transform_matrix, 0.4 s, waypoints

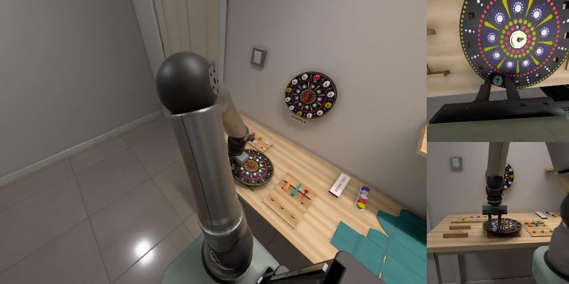R 259 -259 55, 0 0 -100, -100 0 0, 31. Base. Camera -6 97 672, 53 -46 -72, -66 -76 0
matrix: 0.000 -1.000 -0.001 0.259 -1.000 0.000 -0.003 -0.259 0.003 0.001 -1.000 0.055; gripper: 0.031
base: 0.000 0.000 0.000

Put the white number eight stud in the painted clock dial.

matrix: 0.001 -1.000 -0.001 0.260 -1.000 -0.001 -0.003 -0.295 0.003 0.001 -1.000 0.079
